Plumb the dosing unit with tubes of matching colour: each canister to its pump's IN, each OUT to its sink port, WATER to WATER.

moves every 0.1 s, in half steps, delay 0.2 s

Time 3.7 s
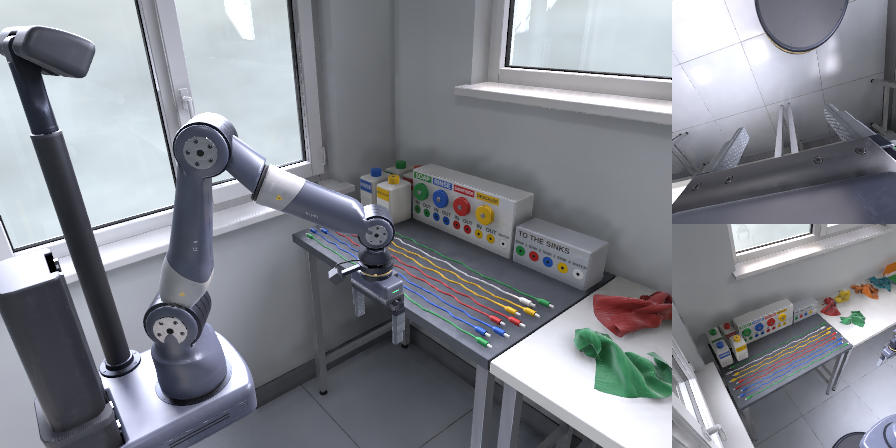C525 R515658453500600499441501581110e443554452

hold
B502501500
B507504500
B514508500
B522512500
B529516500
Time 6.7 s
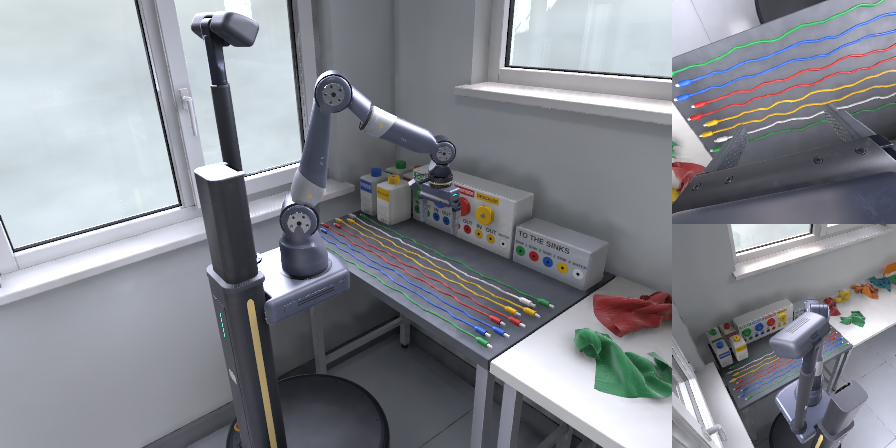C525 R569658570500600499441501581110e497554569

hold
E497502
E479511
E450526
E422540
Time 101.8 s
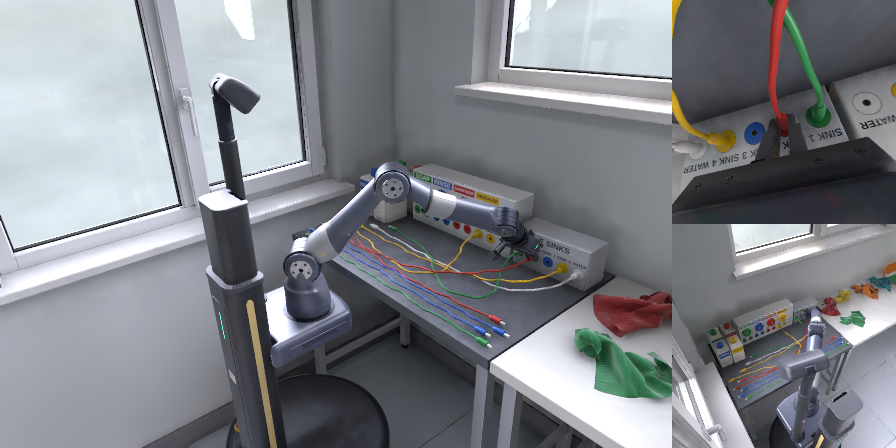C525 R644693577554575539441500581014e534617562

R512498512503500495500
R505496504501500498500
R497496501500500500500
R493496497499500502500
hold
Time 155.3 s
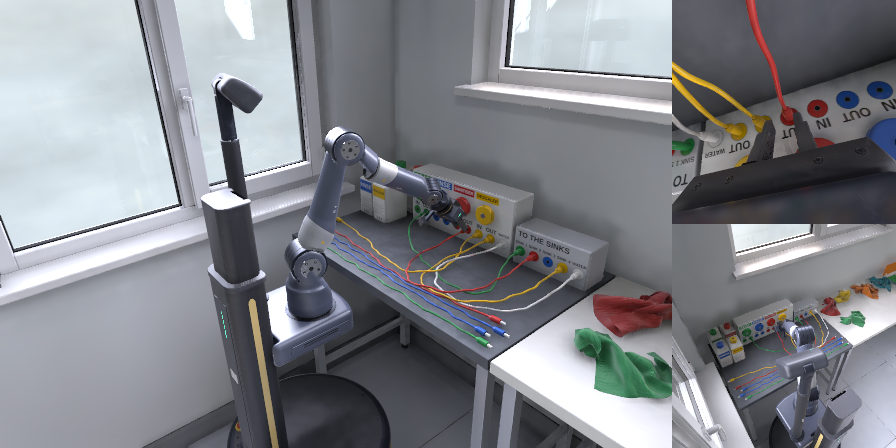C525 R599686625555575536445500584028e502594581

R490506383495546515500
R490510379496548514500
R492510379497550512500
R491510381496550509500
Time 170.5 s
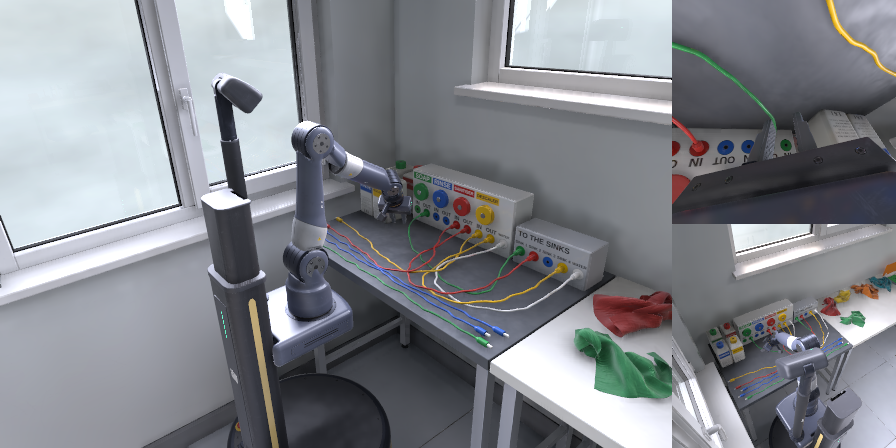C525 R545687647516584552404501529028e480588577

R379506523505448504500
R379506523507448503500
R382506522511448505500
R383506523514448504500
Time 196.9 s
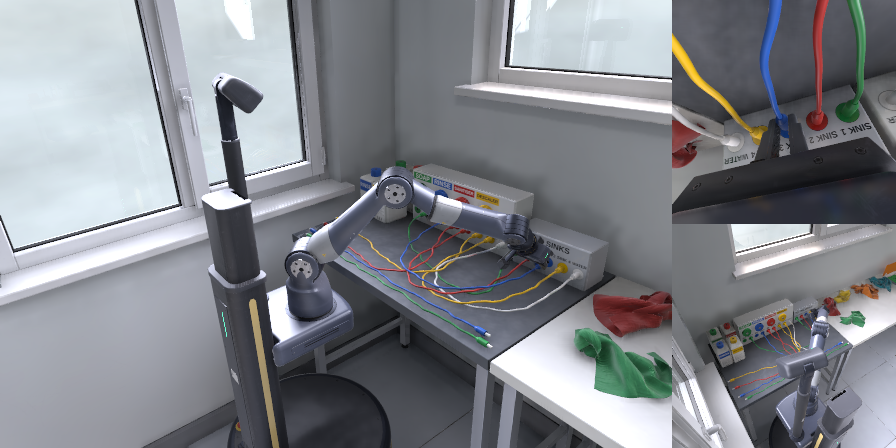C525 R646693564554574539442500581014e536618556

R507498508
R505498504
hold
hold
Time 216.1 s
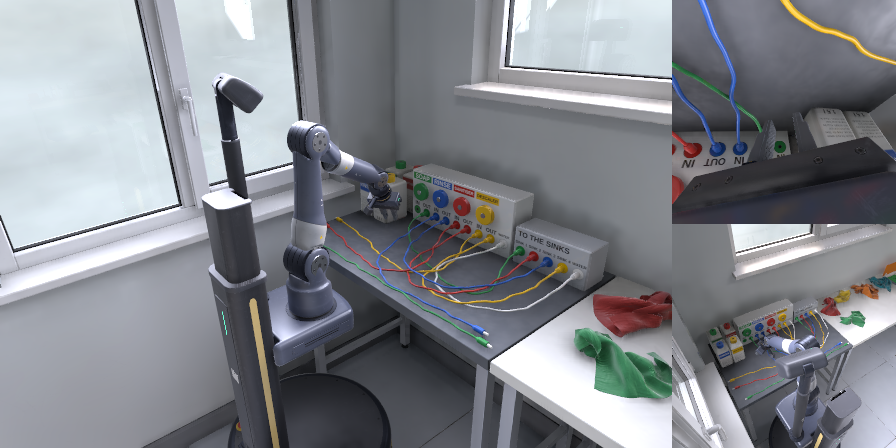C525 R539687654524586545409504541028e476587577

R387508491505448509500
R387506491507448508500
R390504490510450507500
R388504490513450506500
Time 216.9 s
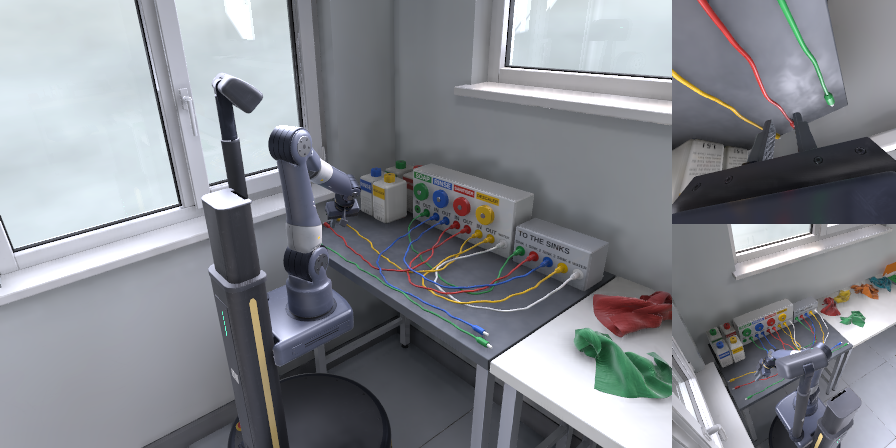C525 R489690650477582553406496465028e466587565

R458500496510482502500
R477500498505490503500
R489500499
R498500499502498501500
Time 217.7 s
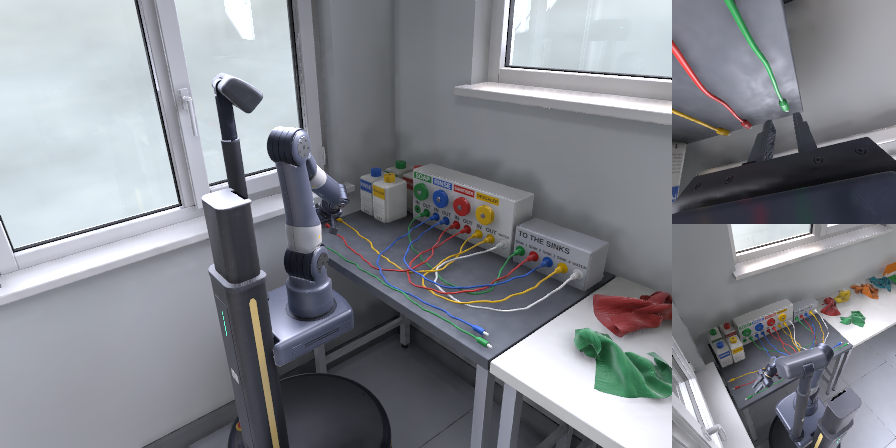C525 R471690648462574555418500442028e465587563

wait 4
R503500499
hold
R503500499
hold
hold
R495506506
R488516516
R478528529500498500500
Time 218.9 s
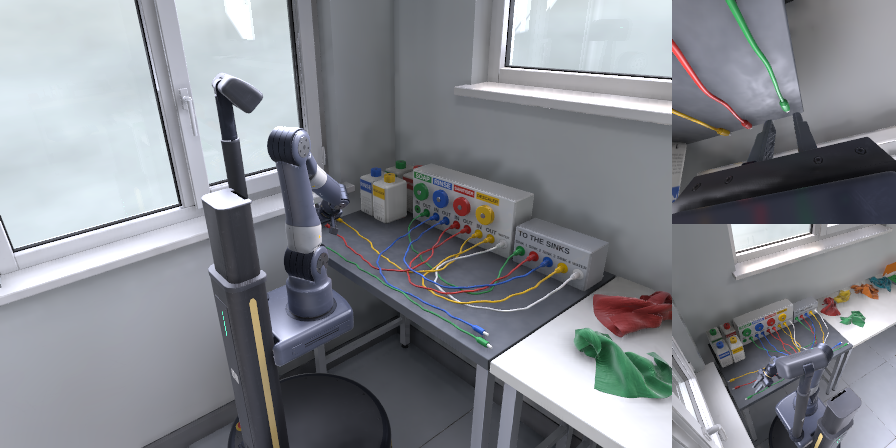C525 R472690648462574555418500443028e465587564

R472534536
R476534533
R483532523
R490526511
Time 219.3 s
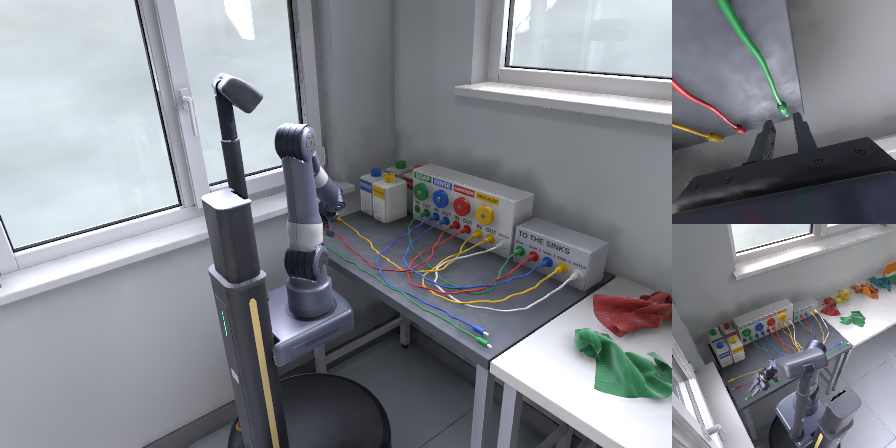C525 R467696654461574554419500442028e470587572

R496522505
R499514502
R500508500
R501504498
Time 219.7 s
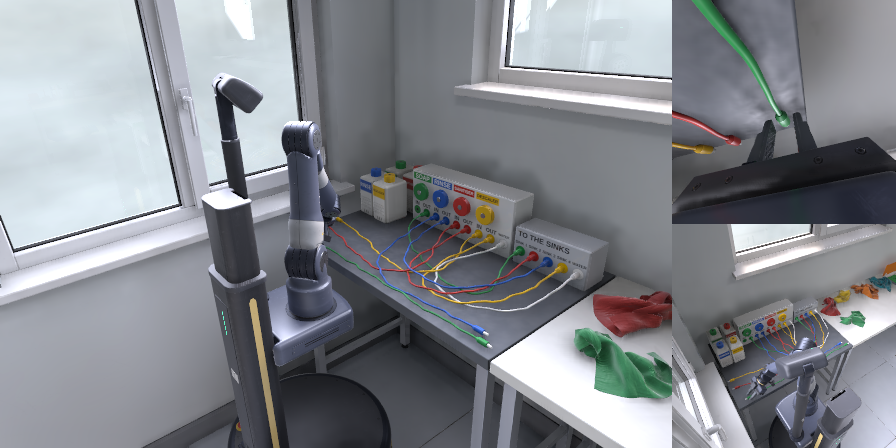C525 R464702658461574555419500442028e473588582

hold
hold
R501502498498498499472
hold
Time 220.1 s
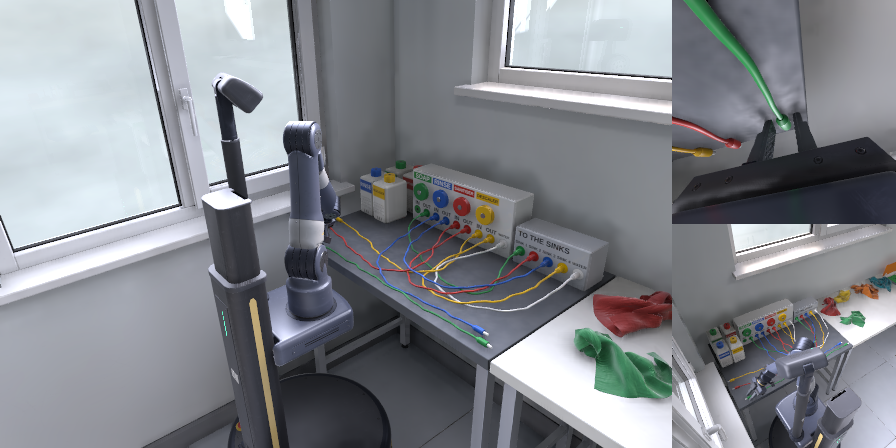C525 R464703658461574555419500442028e473588583

hold
hold
hold
hold
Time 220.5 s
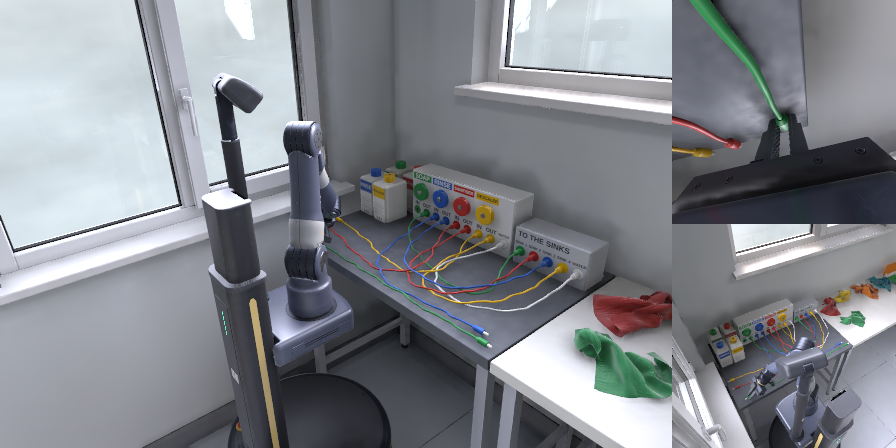C525 R464703658461574554419500441014e473588583

R501496498
R501486498
R504468500500502500500
R513452500497506501500
R536452499493516501500
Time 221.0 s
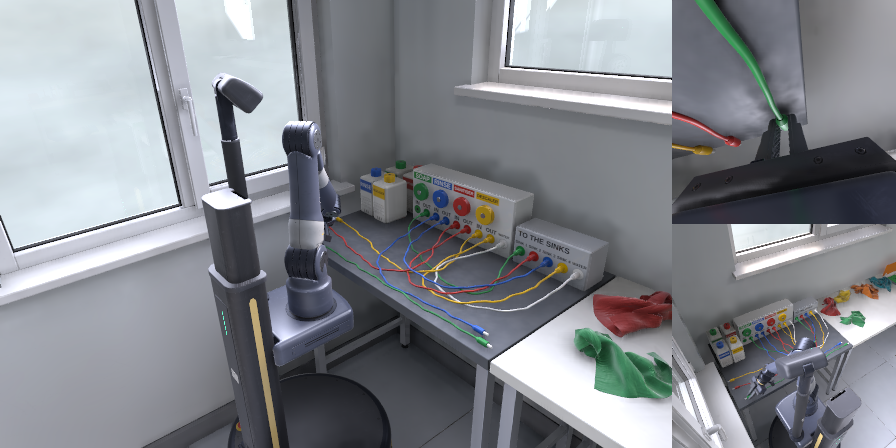C525 R465701658461575554419500441014e473588582

R567462503488530501500
R590472502484540501500
R603480502484546501500
R609482503486550502500
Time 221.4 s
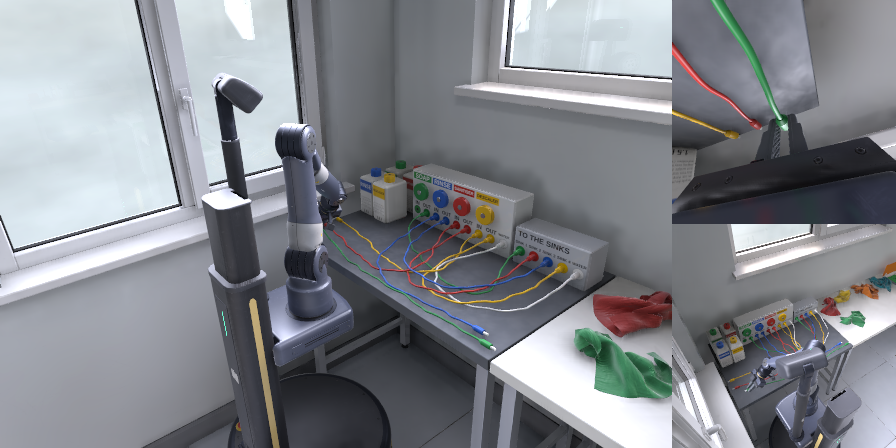C525 R475692658469578555411496455014e469587571

R609482503488552501500
R610482505491554500500
R610482505494554499500
R609482507497554501500
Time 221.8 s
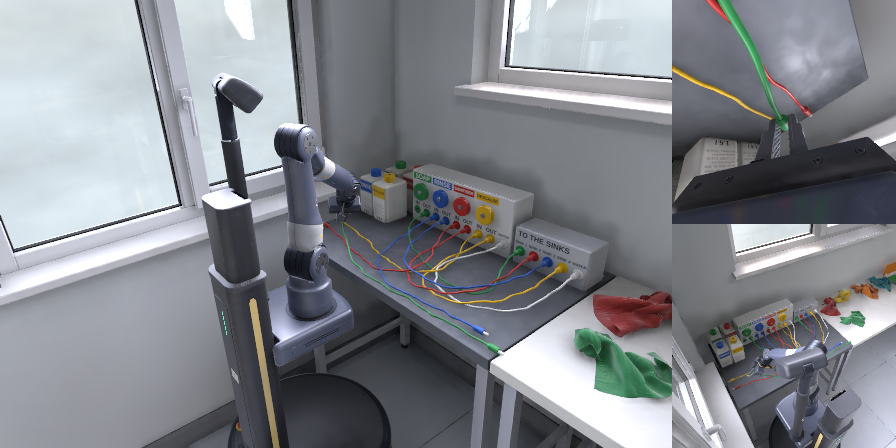C525 R498688659488583555401492491014e469587570

R607484508500552500500
R608484511503552499500
R605484516507552499500
R607484521512554499500
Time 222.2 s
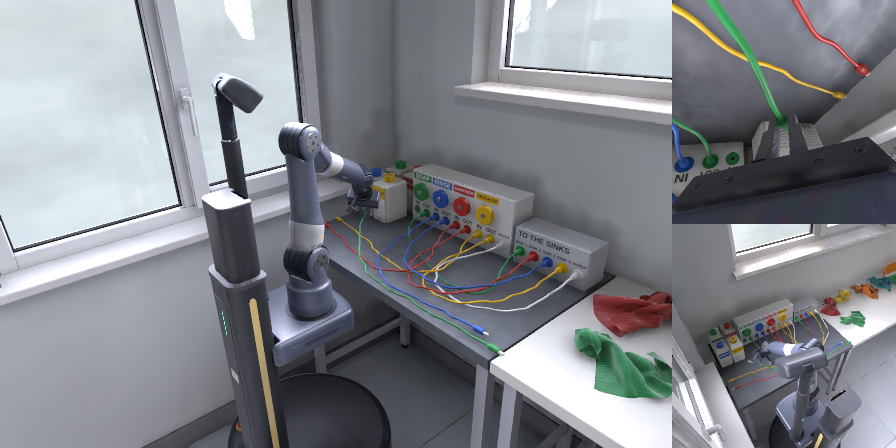C525 R522684661510584554405492530014e472587574

R609486527513554500500
R605488531516550499500
R596490536516546499500
R577492534516538499500
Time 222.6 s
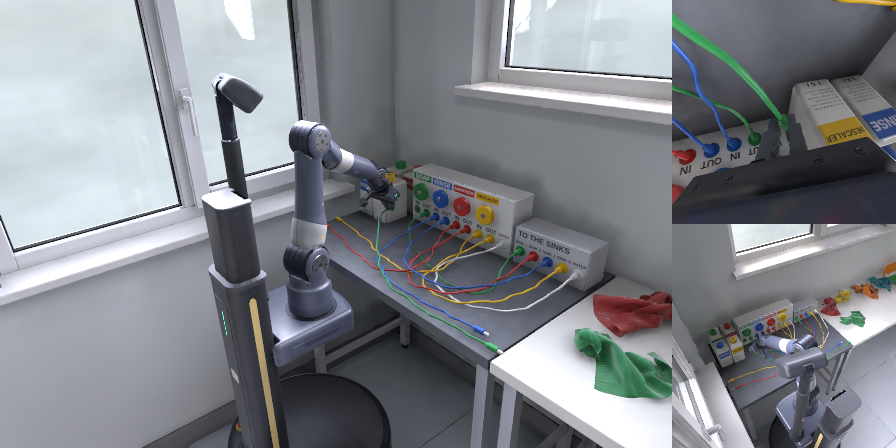C525 R545681666531579553424488564014e478588580

R550496526512526499500
R526498515507514499500
R514498507504508500500
hold
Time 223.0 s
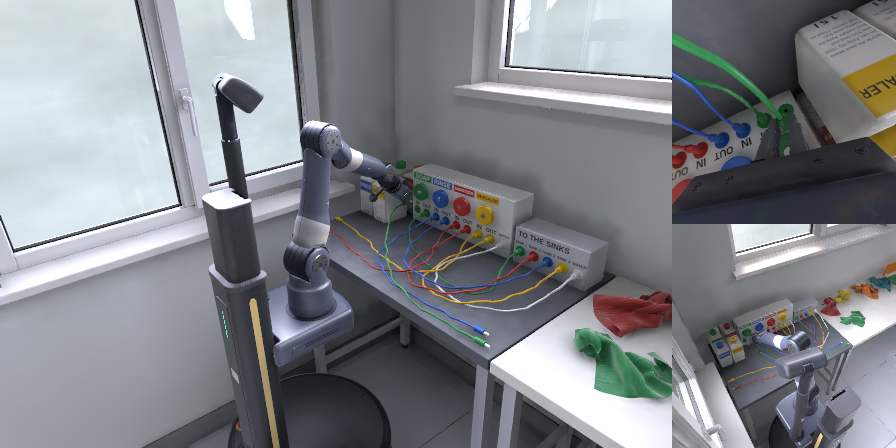C525 R559679672544574551441481579014e485590588

R502500501
R500500500
hold
hold
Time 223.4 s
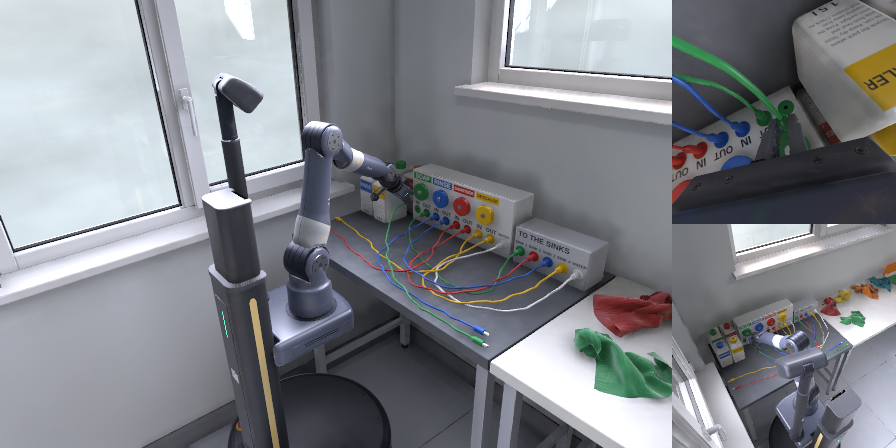C525 R561679673546573551443480580014e486591589

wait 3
R499498497
hold
hold
R499500497
hold
hold
R501508503
R505518509
R508534515501502498500
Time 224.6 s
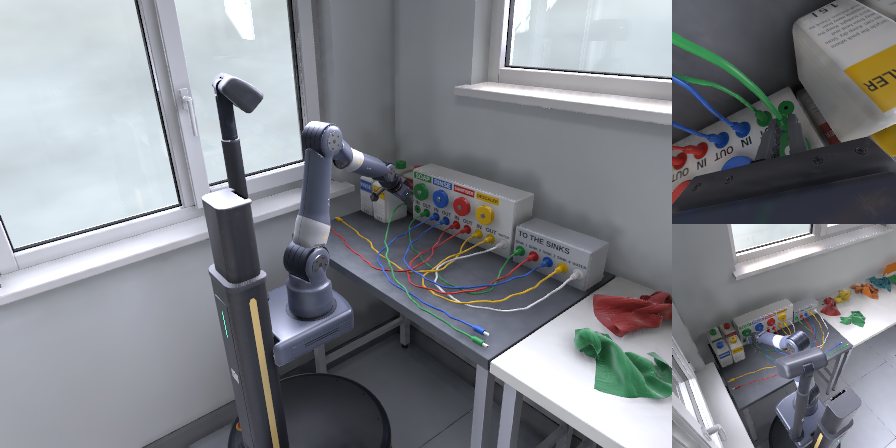C525 R561680673546573551443480580014e486591589

R511544518
R512546521
R513538519
R513524515
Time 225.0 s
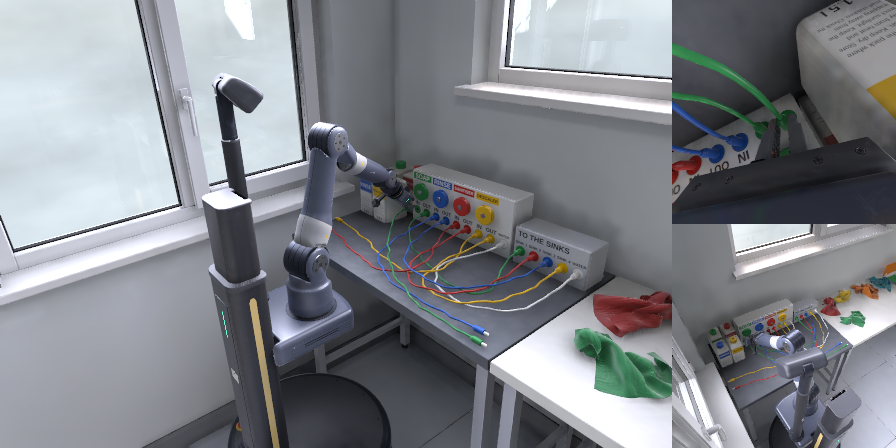C525 R563688676546573551443480580014e490593595

R513510510
R513502506
R513498506501500498500
R509498504
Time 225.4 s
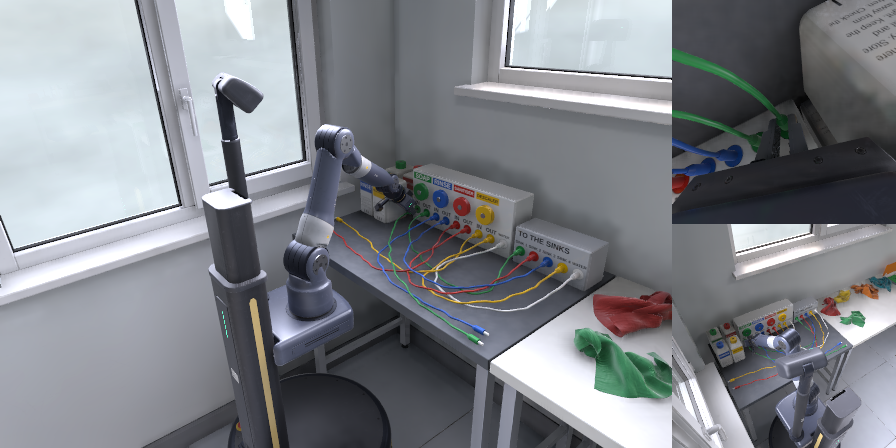C525 R565693680546573551443480580014e495596600

R509500504
hold
hold
R509500504
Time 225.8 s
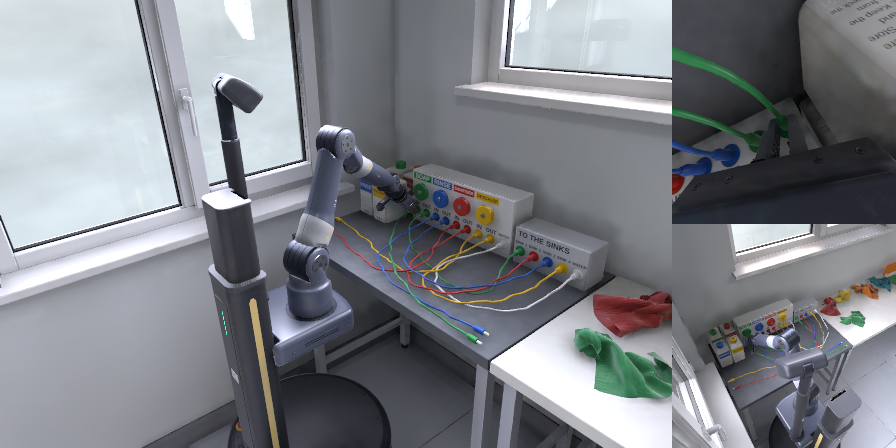C525 R566692681547572551443481580014e496597601

R514500507503502499500
R516500508504502497500
R518498508
R523498513502502496500
R526498515
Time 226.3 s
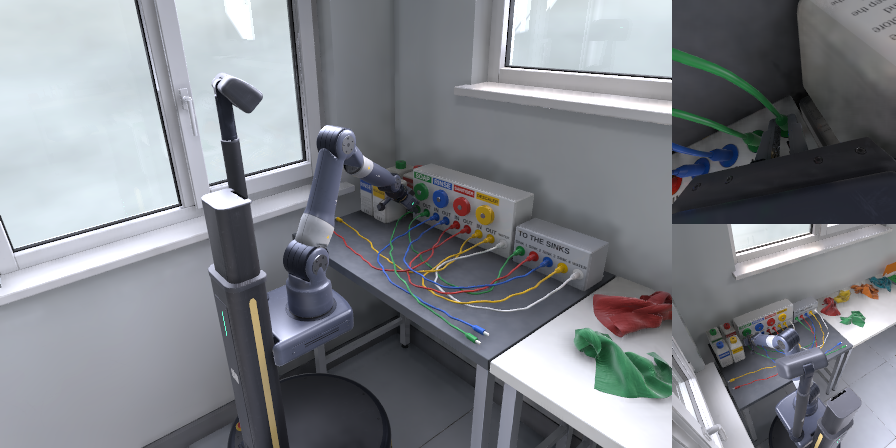C525 R567693681547572551443480580014e496597601

R525498514504502495500
R527498517
hold
R527498517505502494500
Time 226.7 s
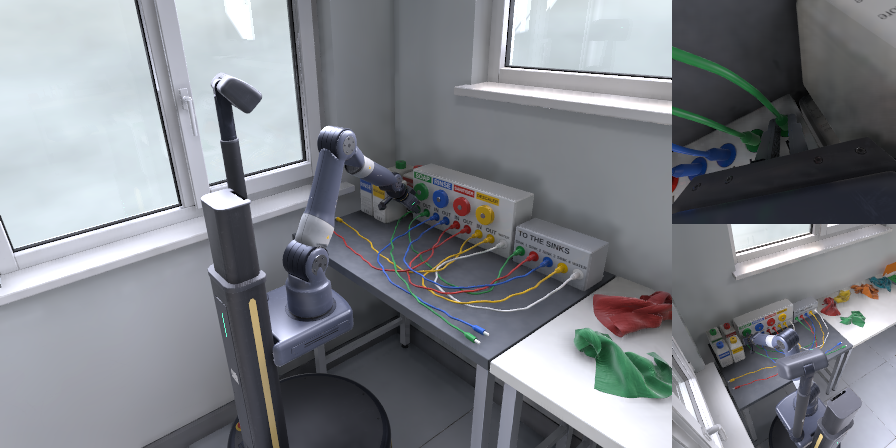C525 R568693682547572551443481580014e497598602

hold
hold
R518498508504500497500
R508498502503500499500
R499498497502500501500
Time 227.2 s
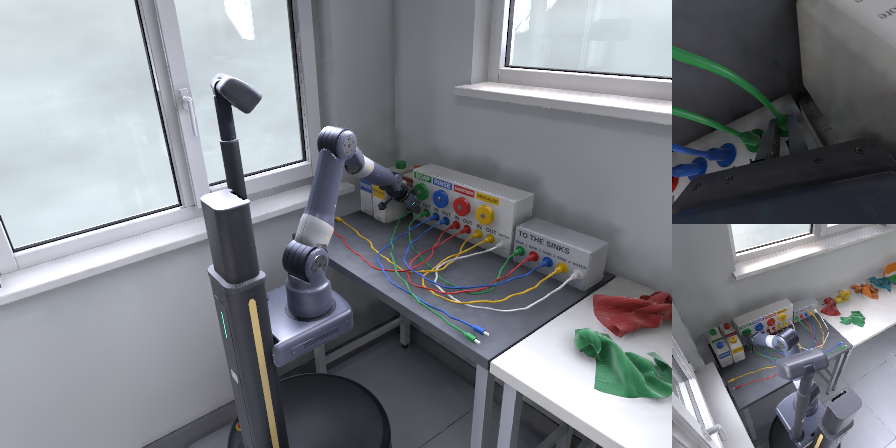C525 R568692682547572551443481580014e497598602

R494498493499500502500
R494498493
R494498493
hold
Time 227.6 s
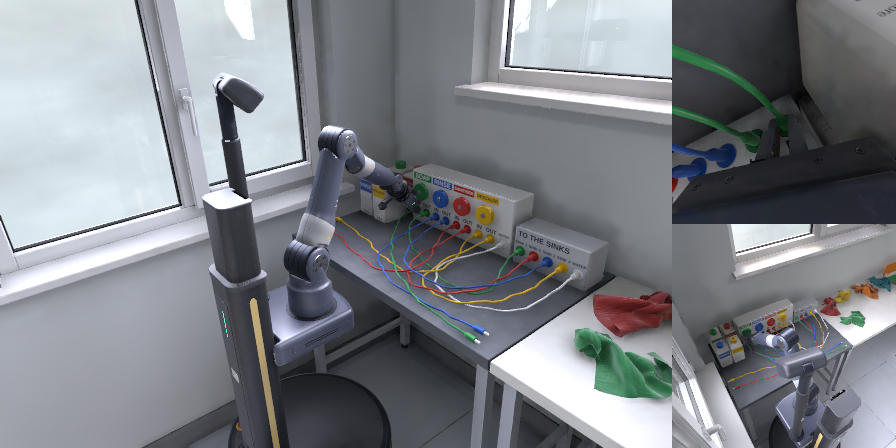C525 R568692682546573551443480580014e497597602

hold
R499498497500500500500 B500500500
hold
hold
hold
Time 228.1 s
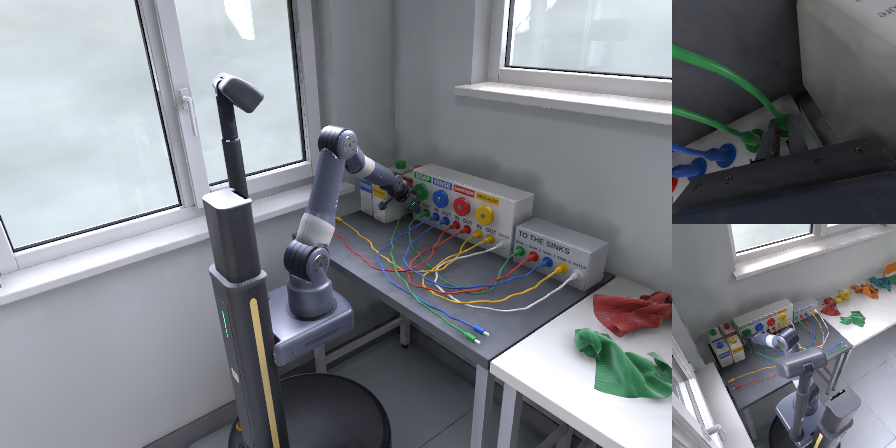C525 R568692682546573551443480580014e497597602

R497498496500500500514
R494498493
R493498492
hold
hold
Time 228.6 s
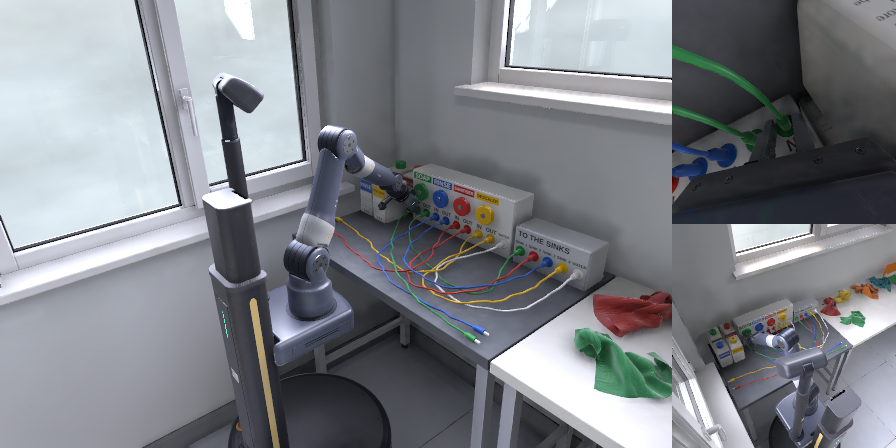C525 R568692682546573551443480580028e497597601

hold
R497496496
R493486490
R484474482
R473464472497496501500
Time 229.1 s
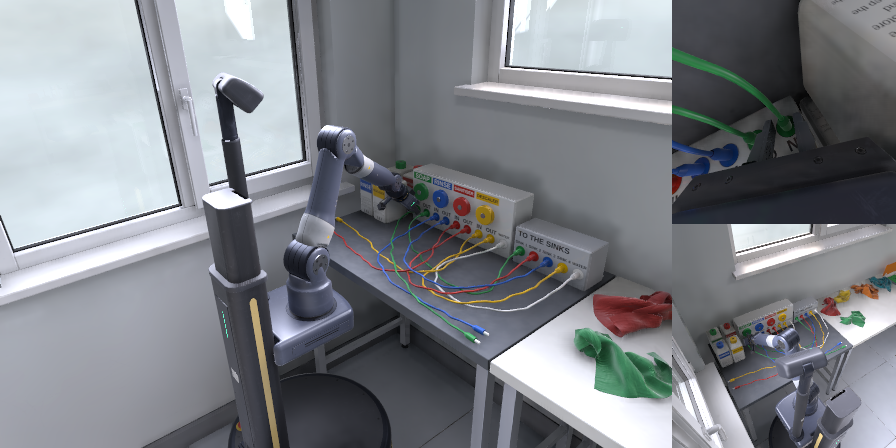C525 R567692681546573551443480580028e496597601

R459462465493488501500
R447474462487476500500
R437490464480466500500
R430500470478458501500
